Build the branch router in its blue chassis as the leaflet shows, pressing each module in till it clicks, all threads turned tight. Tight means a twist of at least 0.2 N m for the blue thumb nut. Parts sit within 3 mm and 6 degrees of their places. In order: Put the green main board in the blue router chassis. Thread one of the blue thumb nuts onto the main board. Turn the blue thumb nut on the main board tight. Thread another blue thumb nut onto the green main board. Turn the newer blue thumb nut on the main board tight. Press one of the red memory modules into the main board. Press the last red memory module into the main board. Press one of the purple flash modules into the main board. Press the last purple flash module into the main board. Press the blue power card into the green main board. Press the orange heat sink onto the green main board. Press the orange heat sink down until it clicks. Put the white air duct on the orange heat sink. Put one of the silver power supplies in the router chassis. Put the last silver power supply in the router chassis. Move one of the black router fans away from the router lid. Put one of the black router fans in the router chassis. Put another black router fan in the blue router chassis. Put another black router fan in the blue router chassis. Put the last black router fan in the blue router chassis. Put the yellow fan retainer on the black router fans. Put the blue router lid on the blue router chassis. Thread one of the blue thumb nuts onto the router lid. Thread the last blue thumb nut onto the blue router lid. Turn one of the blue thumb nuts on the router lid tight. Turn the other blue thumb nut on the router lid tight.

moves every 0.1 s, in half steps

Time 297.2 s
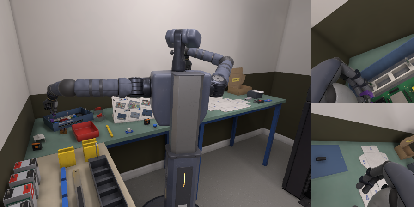C518 R560555617499600500536500593029t515525624i524569625m507569625r490540566l479539560e625528565 L323616544497600505576505436002t515462623i524445626m506444625r490457556l478458551e394551466

L502552500
L502526500t508459475i494527486m499523486
hold
hold
hold
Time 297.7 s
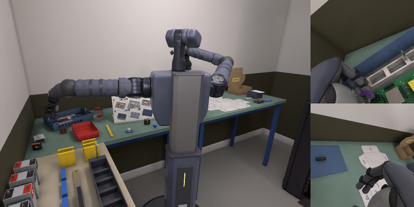C518 R560555617499600500536500593029t515525624i524569625m507569625r490540566l479539560e625528565 L323621544497600505576506436002t515462623i524445626m505444625r490457556l478458551e394552468

L500502500500496500500
L502506502498494500500
L502510502
L500512500
hold
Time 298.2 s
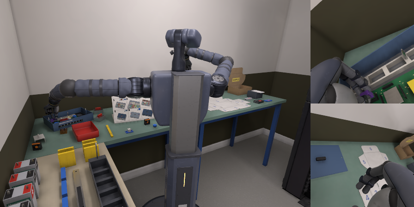C518 R560555617499600500536500593029t515525624i524569625m507569625r490540566l479539560e625528565 L323624545497600504578505438002t515462623i524445626m505444625r490457556l478458551e393553469

hold
hold
L502508500
L502516500
L500520500
L500524500
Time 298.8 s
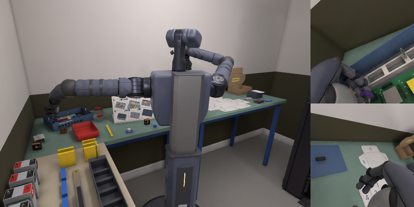C518 R561555617499600500536500593029t515525624i524569625m507569625r490540566l479539560e625528565 L324624545496600505578506438002t515462623i524445626m505444625r490457556l478458551e393553470

L500530500t507459475i493527485
L500534500
L502536500t507457473i494525487m499521487
L502540500
L500542500
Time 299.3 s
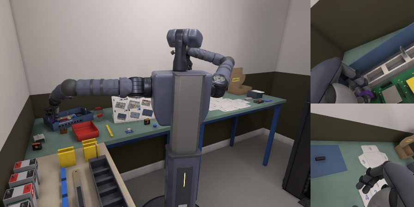C518 R561555616499600500536500593029t515525624i524569625m507569625r490540566l479539560e625528565 L324626544496600506578507438002t514461623i524445626m506444625r490457556l478458551e393553470

L500540500
L500528500
L500516502
L500504502
L500496500
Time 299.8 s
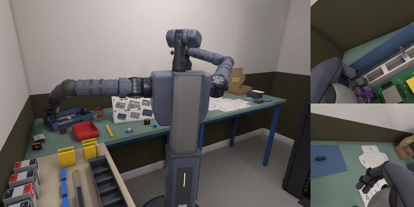C518 R560555617499600500536500593029t515525624i524569625m507569625r490540566l479539560e625528565 L323625544497600505578506438002t515462623i524445626m507444625r490457556l478458551e393553470

L502494500
L502494500
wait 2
Lt503476489i497514494m499512494
Lt500499500i500501500m500501500
Lt500501500i500498500m500499500
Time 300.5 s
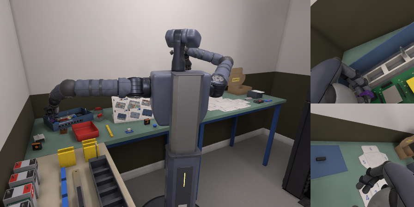C518 R560555617499600500536500593029t515525624i524569625m507569625r490540566l479539560e624528565 L323625545497600504578505438003t515463624i524445626m507443625r490457556l478458551e393553469

Lt500502500i499497500m500497500
Lt500503499i499497499m500497499
Lt500504499i500494499m500496499r500501502l500501501
Lt500503501i500496500r501503503l501503503
Li500498500m500499500r500502506l501502505
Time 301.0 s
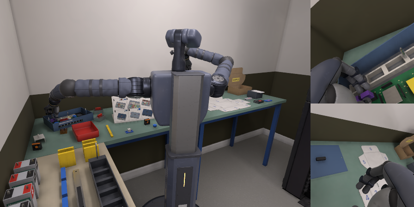C518 R560555617499600500536500593029t515525624i524569625m507569625r490540566l479539560e625528565 L324624545497600504578505438014t514467623i524438626m507438625r490458557l478460552e393553469

L502486500500502500500r500501504
L508458503500504500500t501500500r500500503l500500502
L531436516498516500500r500500502l500499503
L566432534498534500500r500500502
L595440550498550502500r500500502l500500503e504498476
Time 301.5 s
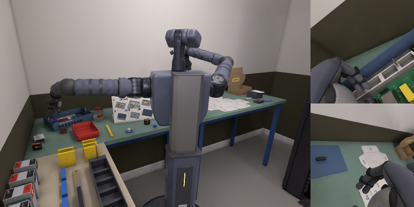C518 R560555617499600500536500593029t515525624i524569625m507569625r490540566l479539560e624528565 L331613548497600504569505428014t515468624i524438626m507438625r490459563l478460557e394550465

L610454557496560502500r500500502
L616466560496564500500r500500502
L618470562496564498500r500500502
L618468562496564498500
L618468562496564498500
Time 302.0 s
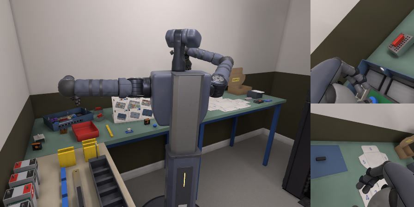C518 R560555617499600500536500593029t515525624i524569625m507569625r490540566l479539560e624528565 L361603564498600502519502402014t515468624i524438626m507438625r490460566l478461559e394551466

L614470560498560498500
L607472557498556498500
L587476546498548498500
L562484532498534498500
L535490518500518498500
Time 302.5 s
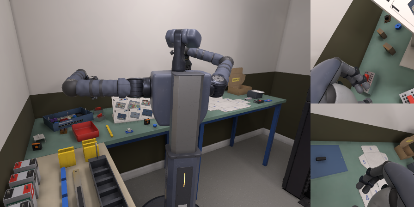C518 R560555617499600500536500593029t515525624i524569625m507569625r490540566l479539560e624528565 L386596578499600500473500404014t515468624i524438626m507438625r490460566l478461559e392554478

L514496507500508498500
hold
L500500500
hold
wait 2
Lt500504501i500494501m499504498
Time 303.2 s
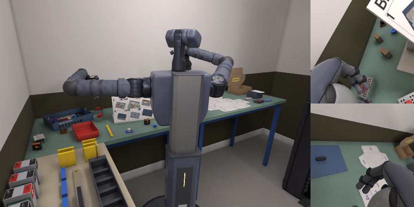C518 R560555617499600500536500593029t515525624i524569625m507569625r490540566l479539560e624528565 L388596579500600500469500405014t515468624i524438626m507438625r490460566l478461559e392554479

Lt499518503i498479503m498514486
Lt500533502i497466501m499518468
Lt500538498i493464497m500513462
Lt500528496i494476495m501505468
Lt500515496i495489496
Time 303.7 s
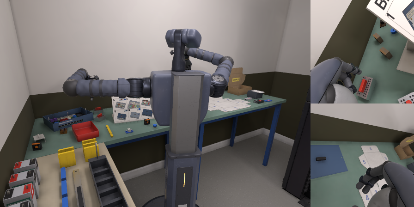C518 R560555617499600500536500593029t515525624i524569625m507569625r490540566l479539560e625528565 L388596579500600500469500405067t515509624i517397625m506457581r490460566l478461559e392554479

Lm500501493
Lm500499495
hold
B499500500
B492500500
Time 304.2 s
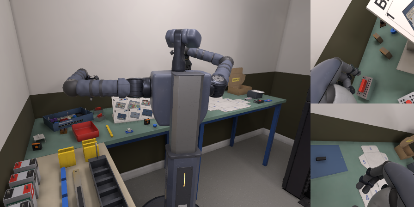C518 R560555617499600500536500593029t515525624i524569625m507569625r490540566l479539560e625528565 L388596579500600500469500405070t515512623i516399625m506456574r490460566l478461559e392554479

B479500500
B464500500
B452500500
B444500500
B441500500
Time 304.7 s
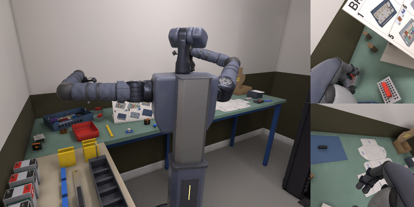C518 R563555593499600500536500593029t515525624i524569625m507569625r490540566l479539560e627528545 L391595555500600500470500405070t515513623i516399625m506456574r490460566l478461559e395554459

B443500500
B449500500
B458500500
B471500500
B486500500
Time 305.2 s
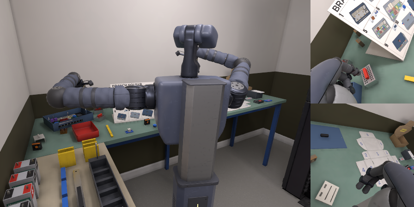C518 R566554570499600500536500593029t515525624i524569625m507569625r490540566l479539560e630528521 L394595532500600501470501405070t515513623i516399625m506456574r490460566l478461559e398554435

B497500507
B501500521
L498502504 B501500539
R494498496 L494498494 B500500553
L495498490 B500500563
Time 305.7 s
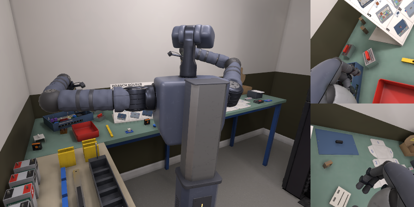C518 R548555574499600500524501597029t515525624i524569625m507569625r490540566l479539560e620528529 L381595514500600500481500402070t515513623i516399625m506456574r490460566l478461559e398554420

B500500568
R500500502 L500500500 B500500567
B500500561
B500500550
L502498500 B500500536
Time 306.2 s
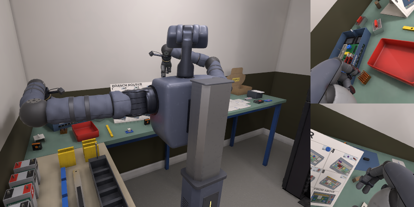C518 R514555572500600500502500600029t515525624i524569625m507569625r490540566l479539560e594528545 L366596477500600500504500400070t515513623i516399625m506456574r490460566l478461559e404554387

B500500518
R506502502 L504500504
L504500506
hold
hold
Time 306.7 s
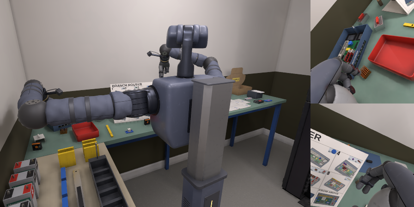C518 R513555572499600500500500600029t515525624i524569625m507569625r490540566l479539560e591528547 L365595475500600500505500400070t515513623i516399625m506456574r490460566l478461559e405554383

R498498498
L500500500
hold
hold
hold
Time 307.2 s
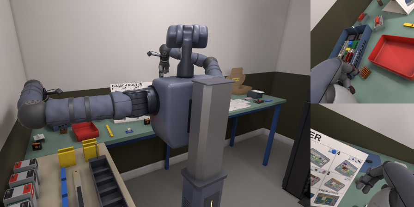C518 R513555572499600500500500600029t515525624i524569625m507569625r490540566l479539560e591528546 L365596475500600500505500400070t515513623i516399625m506456574r490460566l478461559e405554383

hold
hold
hold
hold
L506472502t500491502i499502500
L519446509500498500500t500483502i499511500
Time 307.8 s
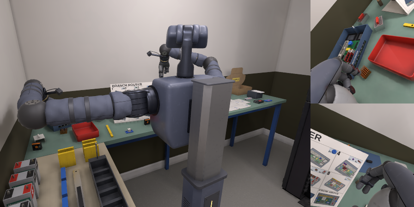C518 R512555572499600500500500600029t515525624i524569625m507569625r490540566l479539560e591528546 L365594475500600500505500400068t515511623i515400625m506456574r490460566l478461559e405554384

L556444526500492500500t500484501i500510500
L595458542500488500500t500488500
L617478552500486500500t500489500i500508499
L623492556500484500500t500487500i500511500
L623500556500484500500t500488500i500512500
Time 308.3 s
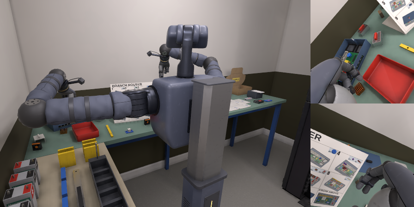C518 R513555572499600500500500600029t515525624i524569625m507569625r490540566l479539560e591528546 L389584486499600500516500401037t515489625i515416625m506456574r490460566l478461559e404554385

L623500556500484498500t500490500i500512500
L623500556500484498500t500491500i500512500
L623500556500484498500t500499499i500504499e478504587
L625500556500484500500t502482496i502520495m500500498r500500498l501500499e483502607
L625500556500482500500t500497500i500503500m501500500r500500501l501500501e488500623
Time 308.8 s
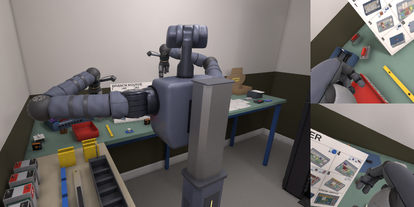C518 R512555572499600500500500600029t515525624i524569625m507569625r490540566l479539560e591528546 L422584501499600500530500405017t515476624i516432624m506456574r490460566l478461559e399556406

L623500556500482498500t501486497i501515497m500500499r500500499l500500499e499502638
L621502556500484498500t499505502i499493502m500500501r500500501l500500501e511498643
L617512552500486500500e525496644
Re498506500 L605526547500486500500m500500501e536504631
L572552533500490500500
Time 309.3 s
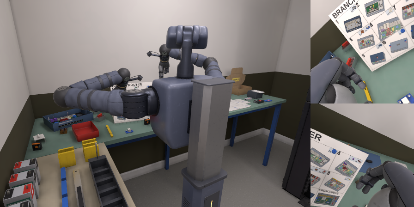C518 R513555572500600500500500600029t515525624i524569625m507569625r490540566l479539560e591529546 L453587516499600500544500410014t515473624i515433625m506456574r490460566l479461560e403556443

L539576517
L514590503500498498500
L502592498
L500592500
L500590500e503538488
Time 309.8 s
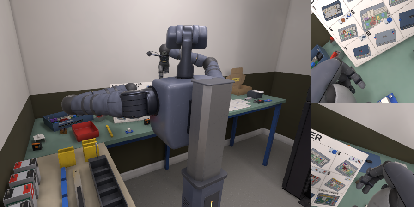C518 R512555572499600500500500600029t515525624i524569625m507569625r490540566l479539560e591529547 L459610518500600500546500411015t515474625i515432625m506456574r490460566l479461560e405568447

L500574500
L500552500
L500526498
L500508498
hold
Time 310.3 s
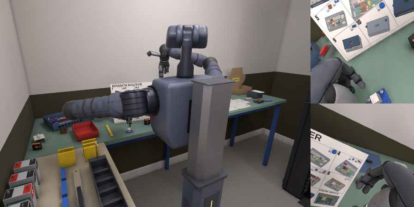C518 R512555572499600500500500600029t515525624i524569625m507569625r490540566l479539560e591529547 L459622518500600500546500411015t515474625i515432625m506456574r490460566l479461560e406573445

hold
L500522500
L500544500500502500500
L500548500
L500538500
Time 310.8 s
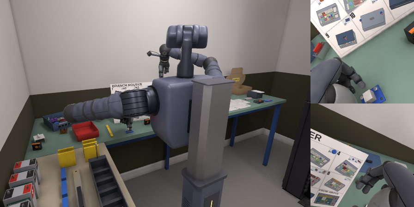C518 R512555572499600500500500600029t515525624i524569625m507569625r490540566l479539560e591529547 L459630518500600500545500411015t515474625i515432625m506456574r490460566l479461560e407577445

L500522498
hold
hold
Lt501494500i500503500
Lt501493500i500504500
Lt500493500
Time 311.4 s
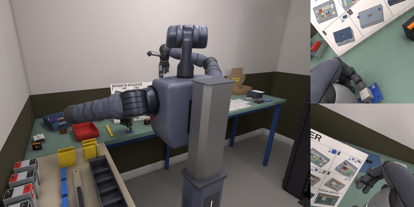C518 R512555572499600500500500600029t515525624i524569625m507569625r490540566l479539560e591529547 L459632518500600500545500411010t515470625i515434625m506456574r490460566l479461560e407578444

Lt500495500i500504500
Lt500495499i500504500
Lt500500499i500502500
Lt500493498i500505498m500500499r500500499l500500499
Lt501487496i502512496m500500497r500500497l500500497
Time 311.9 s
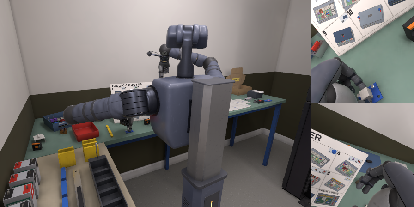C518 R512555572499600500500500600029t515525624i524569625m507569625r490540566l479539560e591529547 L459632518500600500545500411005t515467624i515437625m506456574r490460566l479461560e407578444

L500496500t502482494i503516494l501500497
L500480500m500500497r500500497
L500458500m500500497r500500497l501499498e496476506
L500432500m500500497l500500498e493460510
L500414500m500500497r500500497l500500498
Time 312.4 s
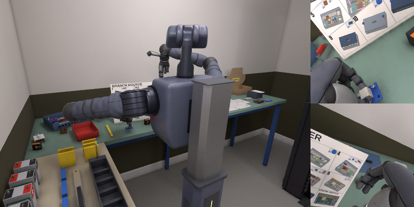C518 R512555572499600500500500600029t515525624i524569625m507569625r490540566l479539560e591529547 L458623518500600500545500411003t515465624i516437625m506456569r490460561l479460555e406574445

L502412500m500500497r500500497l500500498
L502424500
L500442500m500500497r500499497l500499498
L500462500
L500482500m500500497l500499498
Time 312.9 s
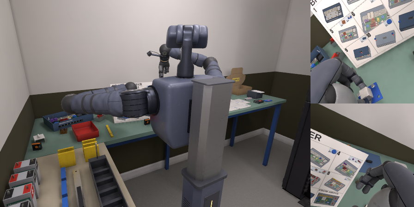C518 R513555572499600500500500600029t515525624i524569625m507569625r490540566l479539560e591529547 L459606518500600500545500411003t515465624i516437625m507456565r491459557l479459552e405566447

L500494500m500499498r499499499
hold
hold
L500470500r500498499l500499499
L498438500e496464504
